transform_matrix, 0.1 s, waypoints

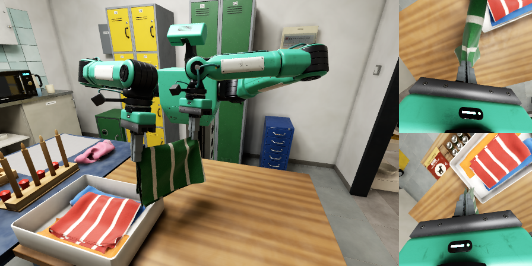R 703 54 269, 25 -2 -97, -52 -84 -12, 3. L 537 162 273, 21 0 -98, -53 -84 -11, 2. Base. Camera 1081 338 516, -89 -25 -38, -27 96 0
right matrix: 0.814 -0.523 0.254 0.703 -0.535 -0.845 -0.024 0.054 0.227 -0.116 -0.967 0.269; gripper: 0.003
left matrix: 0.825 -0.526 0.208 0.537 -0.537 -0.843 -0.001 0.162 0.175 -0.111 -0.978 0.273; gripper: 0.002
base: 0.000 0.000 0.000

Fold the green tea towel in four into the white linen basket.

right matrix: 0.783 -0.564 0.260 0.707 -0.578 -0.816 -0.029 0.037 0.228 -0.128 -0.965 0.270; gripper: 0.000
left matrix: 0.795 -0.565 0.221 0.545 -0.579 -0.815 -0.002 0.154 0.181 -0.126 -0.975 0.274; gripper: 0.000
